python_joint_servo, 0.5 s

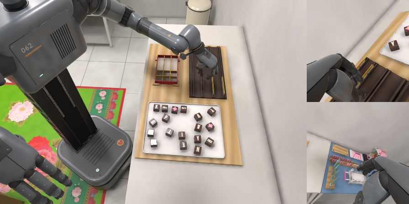R joints 28 76 17 119 -102 102 -148, 461 -258 456, 1 -1 -100, 100 0 1, 96, tips 17 -13 122, 29 106 123, 6 107 125, -18 107 121. L joints -9 46 1 110 29 -61 27, 523 467 84, 1 0 -100, -98 -21 -1, 17, tips 17 -30 123, 25 -63 125, 6 -64 125, -13 -40 67. Torso joints 712. Camera 731 -229 890, -34 44 -83, 82 57 -3
right.servo_j([0.482, 1.331, 0.302, 2.076, -1.781, 1.787, -2.590])
right.gripper.move(0.096)
right.move_thumb(0.017, -0.013, 0.122)
right.move_index(0.029, 0.106, 0.123)
right.move_middle(0.006, 0.107, 0.125)
right.move_ring(-0.018, 0.107, 0.121)
left.servo_j([-0.160, 0.808, 0.011, 1.921, 0.513, -1.064, 0.464])
left.gripper.move(0.017)
left.move_thumb(0.017, -0.030, 0.123)
left.move_index(0.025, -0.063, 0.125)
left.move_middle(0.006, -0.064, 0.125)
left.move_ring(-0.013, -0.040, 0.067)
torso.move(0.712)

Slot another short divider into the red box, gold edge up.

right.servo_j([0.477, 1.330, 0.307, 2.076, -1.781, 1.788, -2.590])
left.servo_j([0.065, 0.683, -0.098, 1.695, 0.231, -1.180, 0.769])
left.gripper.move(0.018)
left.move_ring(-0.013, -0.040, 0.066)
